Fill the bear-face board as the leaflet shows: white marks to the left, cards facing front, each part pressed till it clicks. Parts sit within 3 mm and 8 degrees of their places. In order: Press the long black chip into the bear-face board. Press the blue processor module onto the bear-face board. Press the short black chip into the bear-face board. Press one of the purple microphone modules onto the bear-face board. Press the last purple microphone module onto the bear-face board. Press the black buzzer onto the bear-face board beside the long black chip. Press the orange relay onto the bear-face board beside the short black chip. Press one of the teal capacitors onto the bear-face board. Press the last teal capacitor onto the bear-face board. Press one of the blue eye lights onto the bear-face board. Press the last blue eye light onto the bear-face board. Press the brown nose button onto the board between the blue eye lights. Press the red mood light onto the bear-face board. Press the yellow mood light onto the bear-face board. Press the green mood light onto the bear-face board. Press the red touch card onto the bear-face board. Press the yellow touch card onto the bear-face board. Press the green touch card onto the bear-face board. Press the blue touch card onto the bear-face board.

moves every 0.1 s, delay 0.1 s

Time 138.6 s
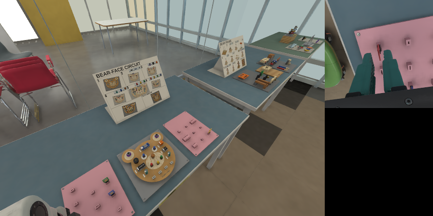C542 R441628256500600500436500577017e482547188

hold
R501507500
R501514500
R500515500
R500510500
R500505501
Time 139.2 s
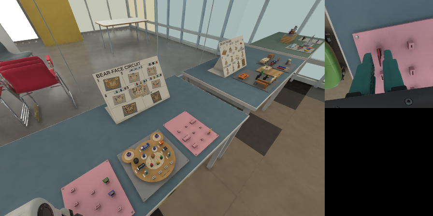C542 R441634256500600500436500577017e483551189

hold
R500500500
R500500499500500500483
hold
hold
hold
